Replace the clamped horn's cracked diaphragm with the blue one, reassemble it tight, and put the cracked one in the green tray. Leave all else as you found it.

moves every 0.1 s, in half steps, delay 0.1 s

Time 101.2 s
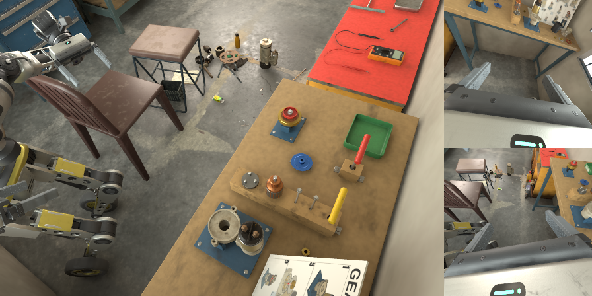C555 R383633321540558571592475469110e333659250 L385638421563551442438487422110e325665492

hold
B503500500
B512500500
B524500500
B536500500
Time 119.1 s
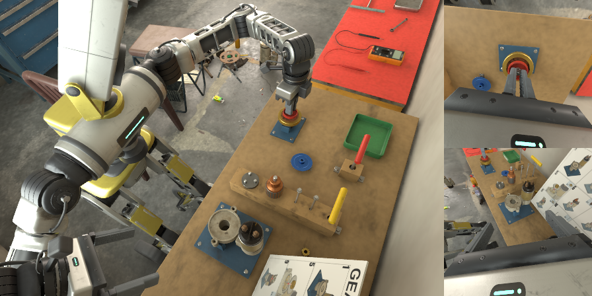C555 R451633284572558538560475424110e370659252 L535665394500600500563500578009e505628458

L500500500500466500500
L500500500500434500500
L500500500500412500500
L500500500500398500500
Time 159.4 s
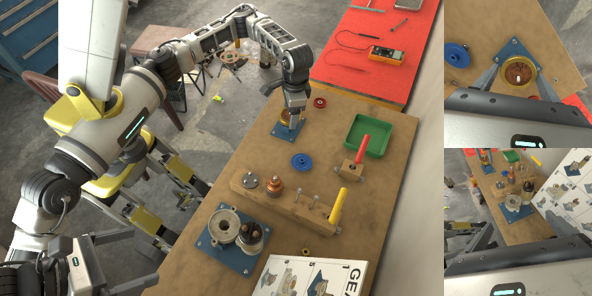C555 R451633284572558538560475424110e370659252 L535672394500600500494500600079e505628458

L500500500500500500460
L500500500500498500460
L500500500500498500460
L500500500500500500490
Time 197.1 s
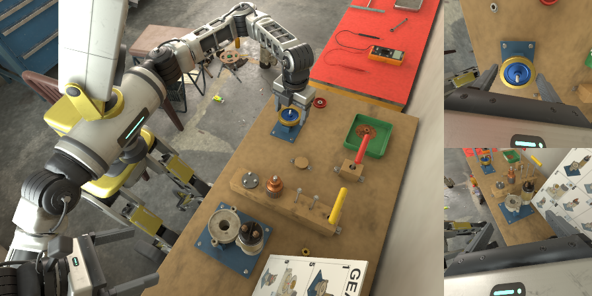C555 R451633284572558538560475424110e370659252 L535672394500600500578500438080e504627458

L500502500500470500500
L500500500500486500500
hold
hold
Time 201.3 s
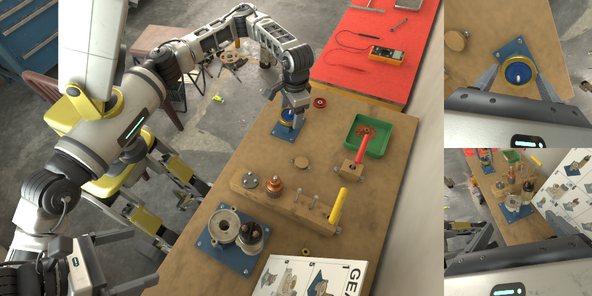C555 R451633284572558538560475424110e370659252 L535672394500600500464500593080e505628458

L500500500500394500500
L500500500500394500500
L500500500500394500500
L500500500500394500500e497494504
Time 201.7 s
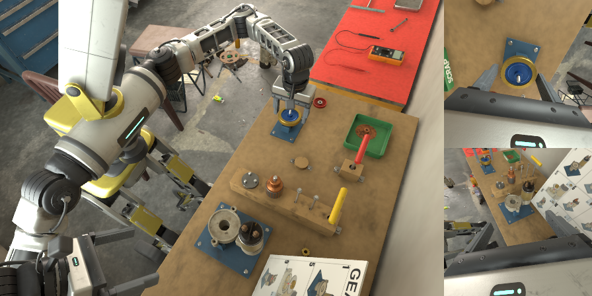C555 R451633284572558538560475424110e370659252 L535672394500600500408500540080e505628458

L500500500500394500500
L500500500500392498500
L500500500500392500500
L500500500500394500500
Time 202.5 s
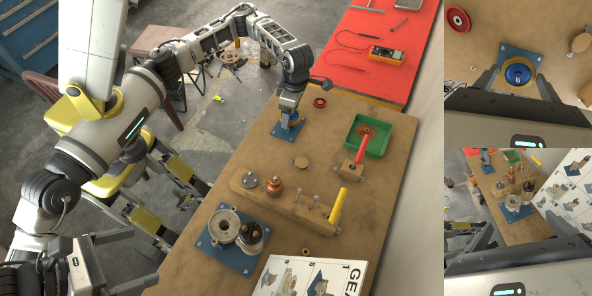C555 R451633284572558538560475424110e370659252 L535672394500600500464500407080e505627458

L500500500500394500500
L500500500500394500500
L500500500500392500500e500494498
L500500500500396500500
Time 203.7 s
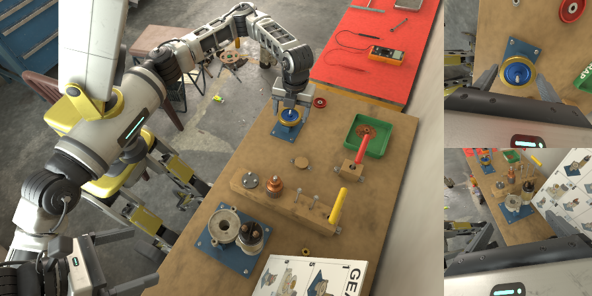C555 R451633284572558538560475424110e370659252 L535672394500600500592500461080e505627458

L500500500500500500460
L502500498498500500460
L502500500498500500490
L500500500500506498490
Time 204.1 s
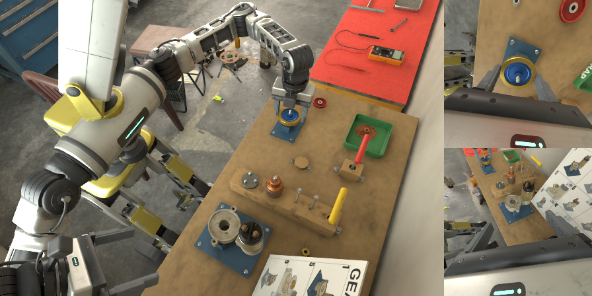C555 R451633284572558538560475424110e370659252 L535672394499600500592501461070e505627458

L500500500500532498490
L500500498498564500500
L502500498498586500500e497494504
L502500498498594500500
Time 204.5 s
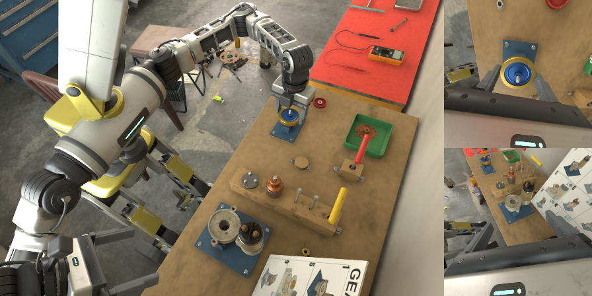C555 R451633284572558538560475424110e370659252 L535672394500600500574501433070e505627458

L502500500498598500500
L502500500498600500500
L502500498498600500500
L502500498498600500500
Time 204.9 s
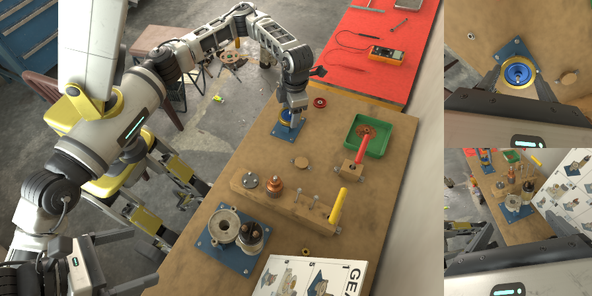C555 R451633284572558538560475424110e370659252 L535672394500600501509501400070e505627458

L502500498498600500500
L502500498498598500500
L502500498498598500500e497496504
L502500498498600500500
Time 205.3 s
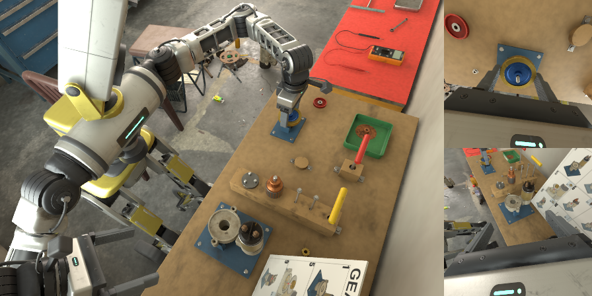C555 R451633284572558538560475424110e370659252 L535672394500600501439501421070e505628458

L500500498498600500500
L500500498498600502500
L500500498500600502500
L500500498500600502500
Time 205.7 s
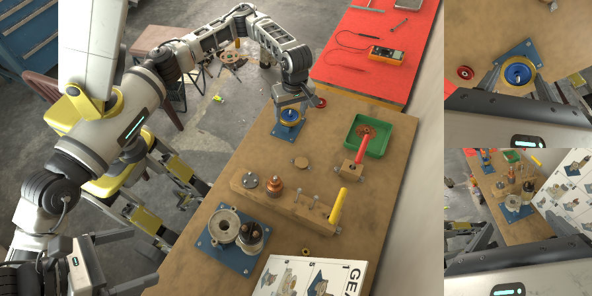C555 R451633284572558538560475424110e370659252 L535672394501600500401501485070e505628458

L500500498500600502500
L500500498500600502500e500494498
L500500498500600502500
L500500498500596502500
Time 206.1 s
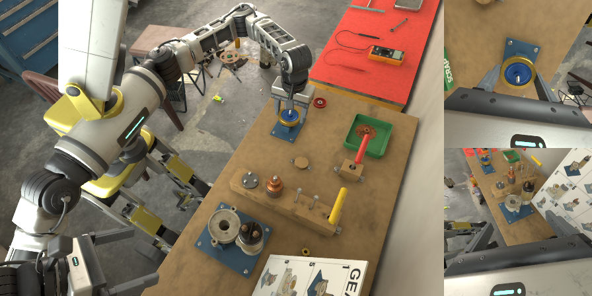C555 R451633284572558538560475424110e370659252 L535672394501600500418501557070e504628459

L500500498502586502500
L500500498502572502500
L500500498502556502500
L500500498500536500500
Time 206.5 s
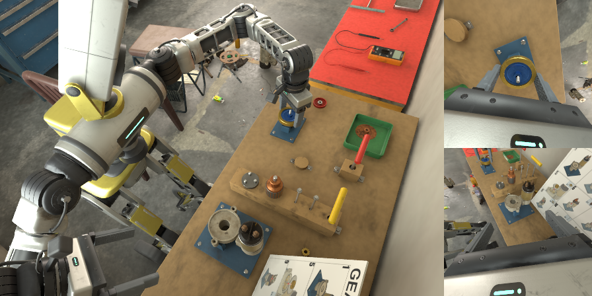C555 R451633284572558538560475424110e370659252 L535673394500600500462500593070e505628458

L500500498500518500500
L500500498
hold
hold
L500500498500508500511
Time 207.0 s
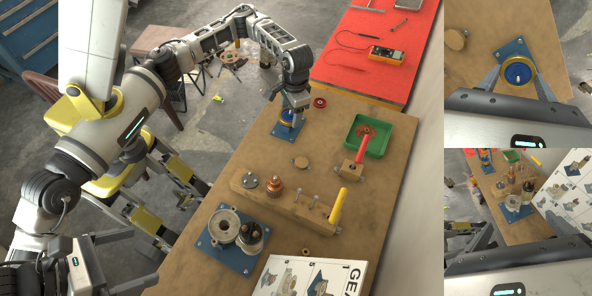C555 R451633284572558538560475424110e370659252 L535672394500600500470500595069e505628458

hold
hold
hold
L498490502
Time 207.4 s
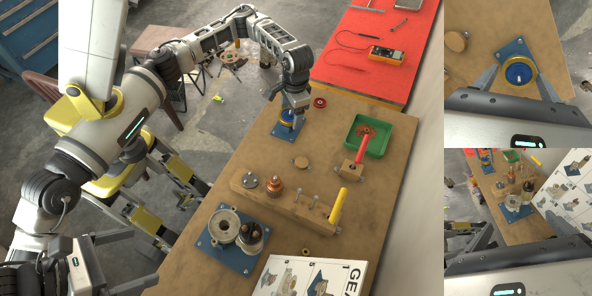C555 R451633284572558538560475424110e370659252 L535672394500600500473500596080e505628458

L498474500
L502458502500488498500
L508452503499464496500
L514456511499442494500
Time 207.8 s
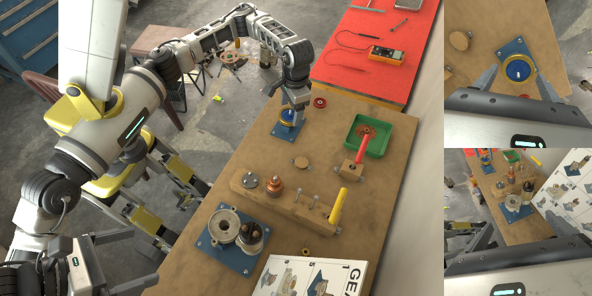C555 R451633284572558538560475424110e370659252 L535667394500600500470500595080e505627458

L523464518497424491500
L534476526495414491479e492486509
L541486532494412491500
L547492535494414491500
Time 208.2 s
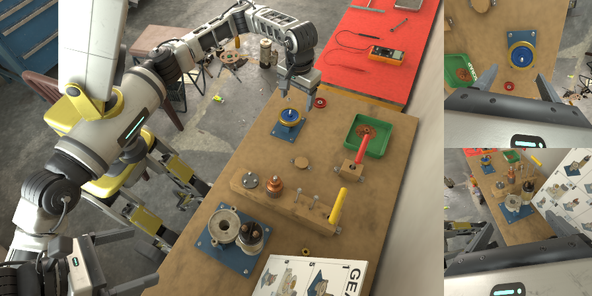C555 R451633284572558538560475424110e370659252 L540659398506600500425505566080e504624459

L548496537492414490500
L550500537492416490500
L550502537490418490500
L547506535488416490500
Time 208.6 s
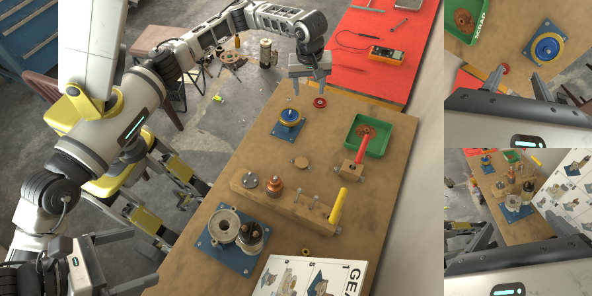C555 R451633284572558538560475424110e370659252 L551658406513599500401513507059e502624461

L543510532486414489500
L538518529484414489500
L532528524482412489500
L525536521479412490500e490504512
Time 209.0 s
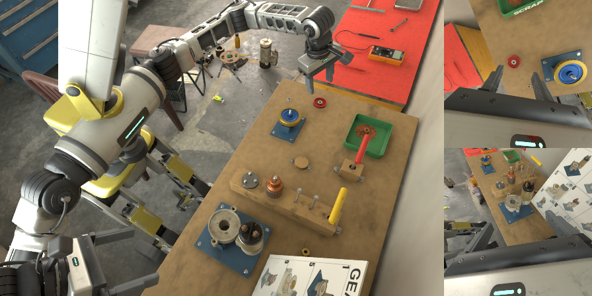C555 R451633284572558538560475424110e370659252 L560661413520598500419517445059e501626463

L520544516477414490500
L514546511477418490500
L507550505477424490500
L504544503483440493500
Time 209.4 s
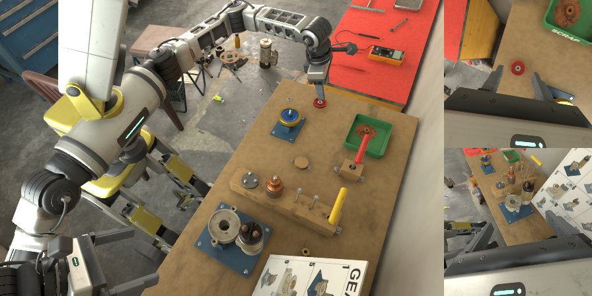C555 R451633284572558538560475424110e370659252 L565670416527596500471508405059e499628466

L500534502491466496500
L500520500496486499500
L500508500
hold
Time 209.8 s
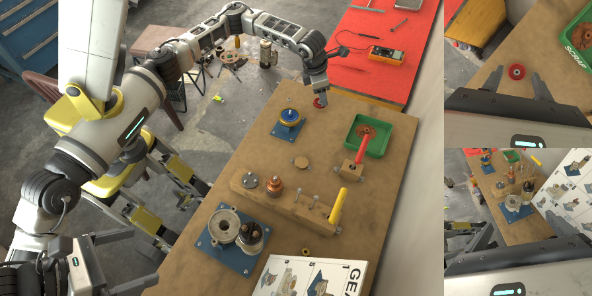C555 R451633284572558538560475424110e370659252 L566677417531595500501500400059e497631467

hold
L500516498
L498528498
L498528500
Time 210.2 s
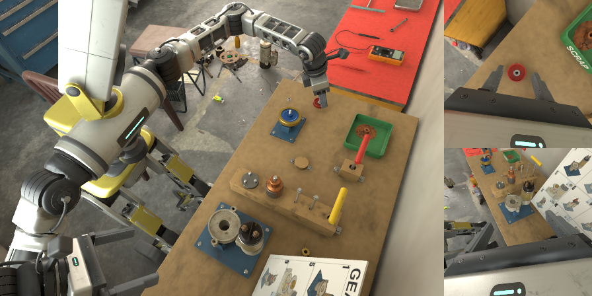C555 R451633284572558538560475424110e370659252 L566680417530595501501500400059e498631467

L500518500
L500510500
L500506500
hold
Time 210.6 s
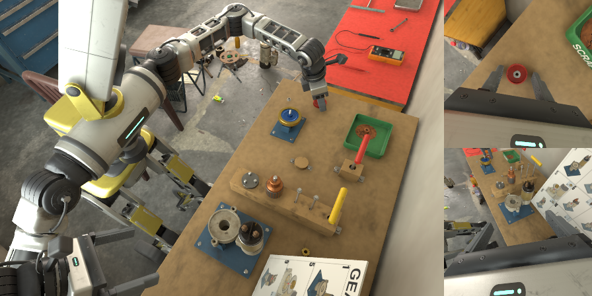C555 R451633284572558538560475424110e370659252 L565683417531595500500500400059e497632467

hold
L500500500500500500478
hold
hold
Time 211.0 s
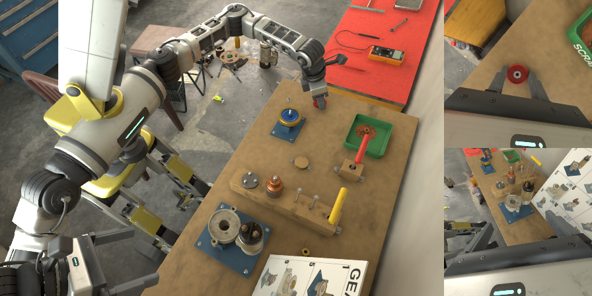C555 R451633284572558538560475424110e370659252 L566684417531595500500500400043e497632467

hold
hold
L500500500500500500492
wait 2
L500482500
L498460498500502500500
L495428495500508500500
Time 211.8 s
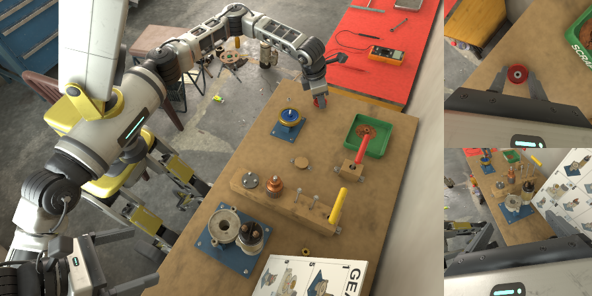C555 R451633284572558538560475424110e370659252 L565681417531595500500500400042e497632467

L488404490500512500500
L466400474500514500500
L447414458500516500500
L427448442500516500500
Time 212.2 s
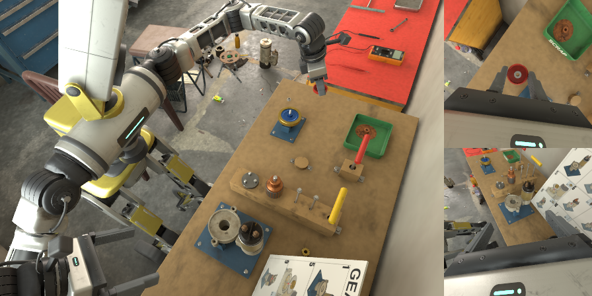C555 R451633284572558538560475424110e370659252 L560661412531595497491500400042e498628467

L413480432500514502500e503490496
L409502429500514502500e505492495
L418514435500512500500e508492491
L445526458500510500500e505500495
